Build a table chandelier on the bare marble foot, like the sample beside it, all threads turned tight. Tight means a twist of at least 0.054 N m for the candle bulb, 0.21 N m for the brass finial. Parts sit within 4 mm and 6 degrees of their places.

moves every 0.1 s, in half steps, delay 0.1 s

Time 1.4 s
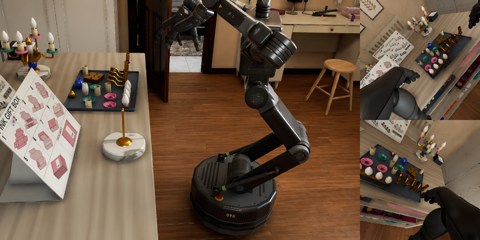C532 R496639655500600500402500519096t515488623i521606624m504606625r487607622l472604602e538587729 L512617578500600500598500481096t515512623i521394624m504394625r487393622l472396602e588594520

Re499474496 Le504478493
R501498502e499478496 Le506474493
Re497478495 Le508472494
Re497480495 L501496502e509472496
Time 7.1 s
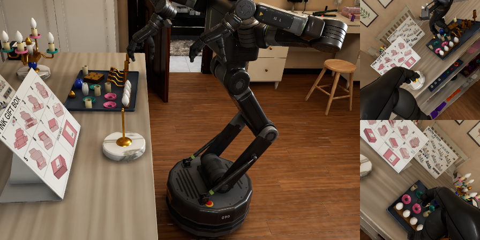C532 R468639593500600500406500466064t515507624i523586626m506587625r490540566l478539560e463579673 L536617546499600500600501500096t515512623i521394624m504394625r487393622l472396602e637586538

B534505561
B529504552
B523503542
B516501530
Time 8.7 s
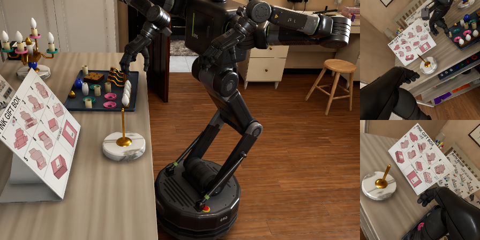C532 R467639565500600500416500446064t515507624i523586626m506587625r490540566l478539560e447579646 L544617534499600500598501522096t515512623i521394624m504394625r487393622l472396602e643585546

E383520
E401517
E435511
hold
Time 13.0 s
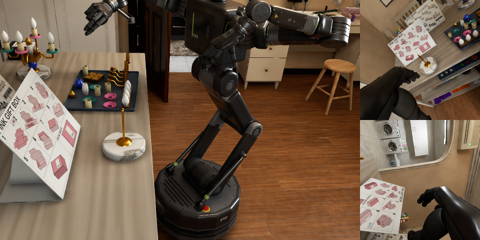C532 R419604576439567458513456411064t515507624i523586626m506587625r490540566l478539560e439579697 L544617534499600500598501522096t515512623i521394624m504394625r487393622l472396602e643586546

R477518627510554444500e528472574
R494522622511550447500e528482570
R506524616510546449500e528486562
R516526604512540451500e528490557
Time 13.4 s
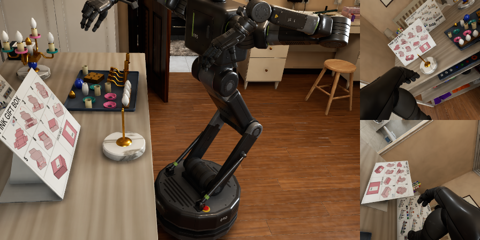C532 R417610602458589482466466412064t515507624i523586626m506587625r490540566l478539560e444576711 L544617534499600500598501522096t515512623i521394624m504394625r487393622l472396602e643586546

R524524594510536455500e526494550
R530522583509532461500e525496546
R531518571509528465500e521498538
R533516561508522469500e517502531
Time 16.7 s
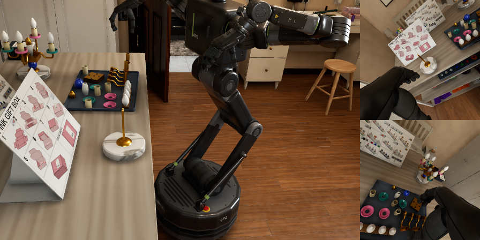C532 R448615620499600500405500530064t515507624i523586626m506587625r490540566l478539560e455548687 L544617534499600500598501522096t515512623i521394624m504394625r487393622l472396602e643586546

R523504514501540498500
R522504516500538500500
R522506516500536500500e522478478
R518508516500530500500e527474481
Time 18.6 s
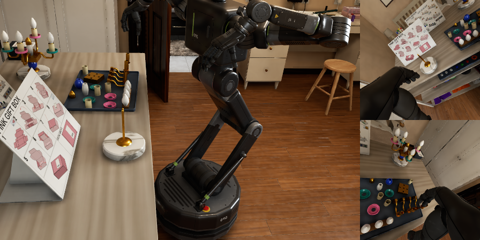C532 R454619625499600499425500566064t515507624i523586626m506587625r490540566l478539560e460544681 L544617534499600500598501522096t515512623i521394624m504394625r487393622l472396602e643585546

R410548513491506510500
R401558514489506509500
R401564514489508509500
R401566514488508511500e451564522
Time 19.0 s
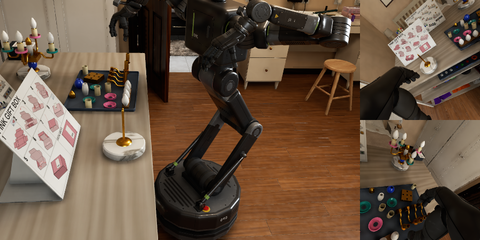C532 R436628627494600493428500569064t515507624i523586626m506587625r490540566l478539560e452552685 L544617534499600500598501522096t515512623i521394624m504394625r487393622l472396602e643585546

R403568514490506511500e442588529
R403572514490506511500e441602533
R403576514490508511500e450600530
R405576513489508513500e458602526
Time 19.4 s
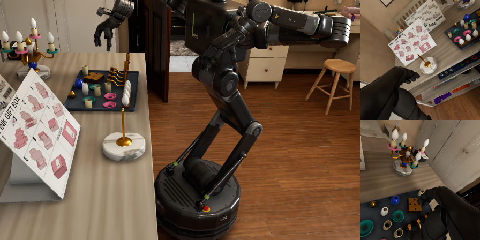C532 R417642629487598487431500573064t515507624i523586626m506587625r490540566l478539560e441570691 L544617534499600500598501522096t515512623i521394624m504394625r487393622l472396602e643586546

R409578514490508511500e467598525
R413582514490506511500e475592519
R416586513490506511500e482576509
R425590509492506510500e485574499
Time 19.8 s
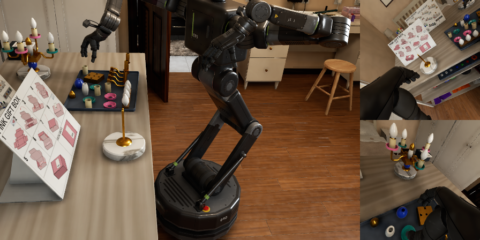C532 R399658632479596482435500576064t515507624i523586626m506587625r490540566l478539560e436588694 L544617534499600500598501522096t515512623i521394624m504394625r487393622l472396602e643586546

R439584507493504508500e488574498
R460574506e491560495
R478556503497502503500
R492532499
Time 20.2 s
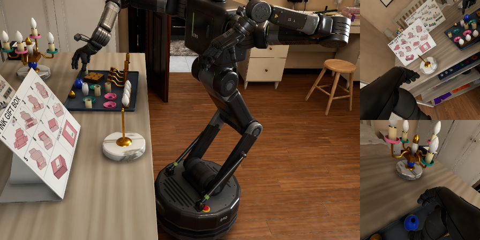C532 R389674633474594479437500577064t515507624i523586626m506587625r490540566l478539560e434599693 L544617534499600500598501522096t515512623i521394624m504394625r487393622l472396602e643586546

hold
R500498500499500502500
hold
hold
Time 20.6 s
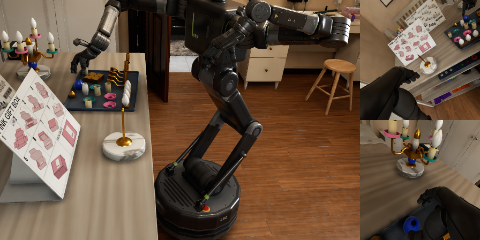C532 R388677633473594479437500578064t515507624i523586626m506587625r490540566l478539560e434600693 L544617534499600500598501522096t515512623i521394624m504394625r487393622l472396602e643586546

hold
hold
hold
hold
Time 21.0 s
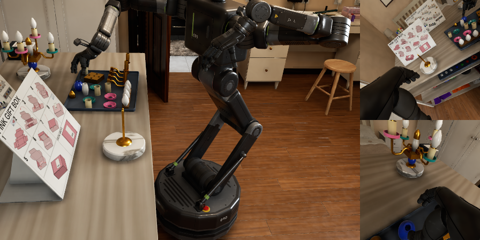C532 R388677633473594479437500578064t515507624i523586626m506587625r490540566l478539560e434600693 L544617534499600500598501522096t515512623i521394624m504394625r487393622l472396602e643586546

R499498504
R497492516500506500500
R495484534500514500500
R492478556500522500500
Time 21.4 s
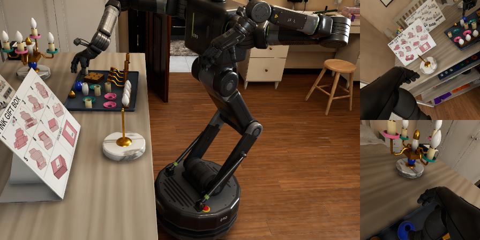C532 R388676635473594480439499579064t515507624i523586626m506587625r490540566l478539560e435599695 L544617534499600500598501522096t515512623i521394624m504394625r487393622l472396602e643586546

R490480577500528500500
R488484589500532500500e512490548
R488486595498534499500e513492551
R489488597500536500500e515494551
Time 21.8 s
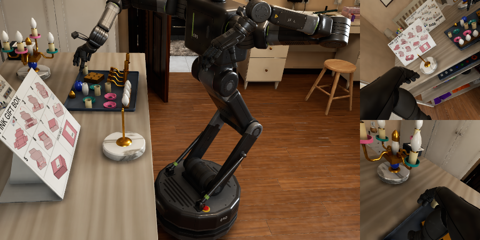C532 R386672651469594485456500590064t515507624i523586626m506587625r490540566l478539560e437598704 L544617534499600500598501522096t515512623i521394624m504394625r487393622l472396602e643585546

R490492596501536498500e515500549
R488494589501534498500e514500540
R488496580500532500500
R490504562500524500500
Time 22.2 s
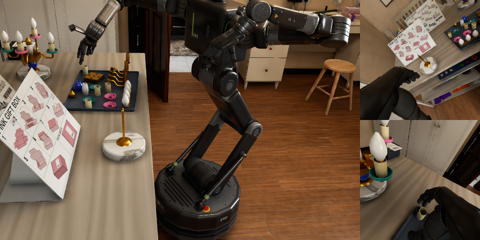C532 R384670669467594492478501598064t515507624i523586626m506587625r490540566l478539560e439598713 L544617534499600500598501522096t515512623i521394624m504394625r487393622l472396602e643586546

R495508542502516501500
R495506522
R498502508
hold
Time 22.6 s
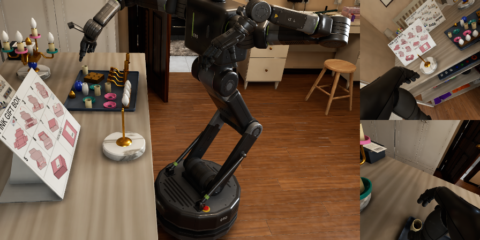C532 R383672677466594496488500599064t515507624i523586626m506587625r490540566l478539560e440599715 L544617534499600500598501522096t515512623i521394624m504394625r487393622l472396602e643586546

hold
hold
hold
R501500498
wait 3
B501503500
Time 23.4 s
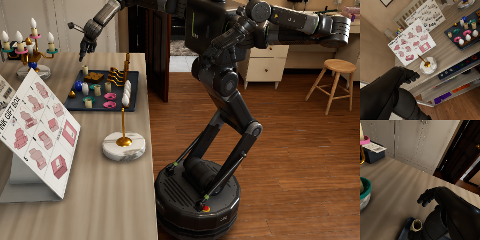C532 R383672677466594496488500599064t515507624i523586626m506587625r490540566l478539560e440599715 L544617534499600500598501522096t515512623i521394624m504394625r487393622l472396602e643586546

B505512500
B512525500
R501496490500502500500 B518538500
B522548500
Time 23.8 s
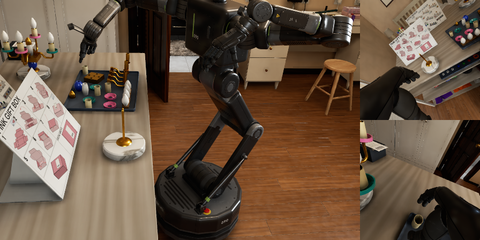C532 R384672668466594495488501599064t515507624i523586626m506587625r490540566l478539560e441599704 L545616525500600499598501522096t515512623i521394624m504394625r487393622l472396602e644586536

B525554501
B526556501
B526554501
B523548500
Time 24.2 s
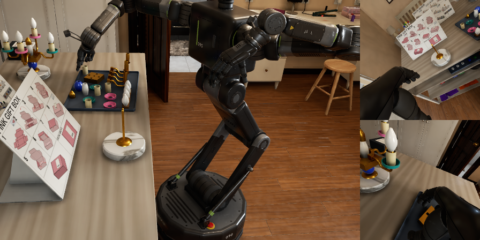C532 R388671640466594496488500599064t515507624i523586626m506587625r490540566l478539560e445599679 L549617497499600500597501522096t515512623i521394624m504394625r487393622l472396602e648586511

B519540500
B513530500
B508517500
hold
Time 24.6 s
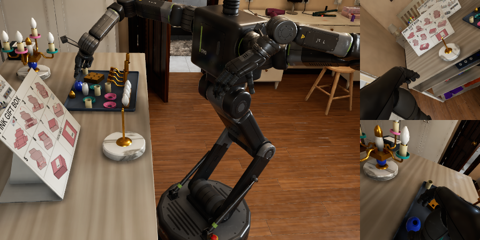C532 R389672625466594496488500599064t515507624i523586626m506587625r490540566l478539560e447599664 L550617482500600500597500522096t515512623i521394624m504394625r487393622l472396602e650585496

hold
hold
hold
hold
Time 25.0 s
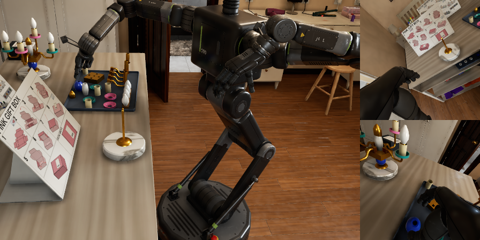C532 R389672627466594496488501599064t515507624i523586625m506587625r490540566l478539560e446599664 L550616485500600499598501522096t515512623i521394624m504394625r487393622l472396602e650586496

hold
hold
hold
hold
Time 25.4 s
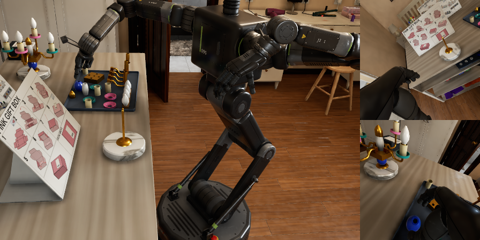C532 R389672626466594496488500599064t515507624i523586626m506587625r490540566l478539560e446599664 L550617483499600500597501522096t515512623i521394624m504394625r487393622l472396602e650586496

R499514502500504500500
R499530502500510500500
R501544503500518500500
R499548502500522500500
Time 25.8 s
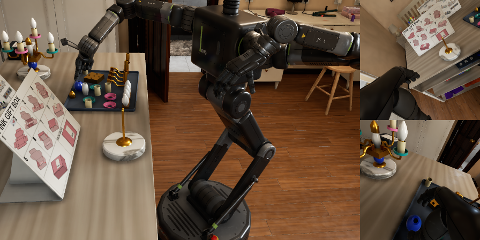C532 R389677627466594498495500600064t515507624i523586626m506587625r490540566l478539560e445601662 L550617484499600500597501522096t515512623i521394624m504394625r487393622l472396602e650586496

R499554502500516500500
R500554500
R500544500
R500530500
